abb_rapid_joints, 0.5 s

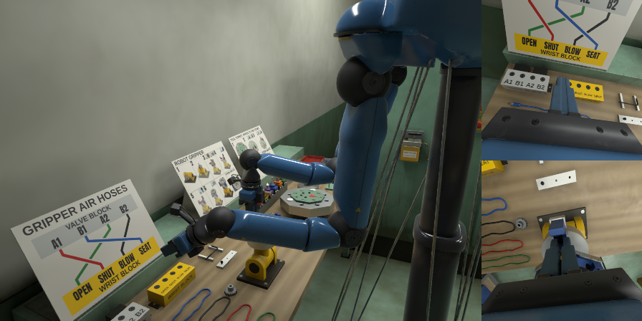R joints -38 19 89 1 -108 -144, 447 72 1003, -1 1 -100, 3 -100 -1, 9. L joints 33 -4 107 29 -56 144, 539 405 1039, 82 5 -57, 5 -100 0, 0. Torso joints 832. Base. Camera -56 989 1542, 49 -82 -29, -86 -50 -3
T_ROB_R: MoveAbsJ [-37.9,18.9,88.9,0.5,-107.9,-143.8], vmax, fine, tool0;
T_ROB_R: g_MoveTo 8.5;
T_ROB_L: MoveAbsJ [32.9,-4.0,107.0,29.5,-55.7,144.0], vmax, fine, tool0;
T_ROB_L: g_MoveTo 0.0;
Set_torso [832.3];
Set_base [0.0,0.0,0.0];

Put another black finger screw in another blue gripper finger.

T_ROB_R: MoveAbsJ [-37.8,18.7,87.8,0.5,-106.7,-143.8], vmax, fine, tool0;
T_ROB_R: g_MoveTo 0.0;
T_ROB_L: MoveAbsJ [32.9,-4.0,107.1,29.4,-55.7,144.0], vmax, fine, tool0;
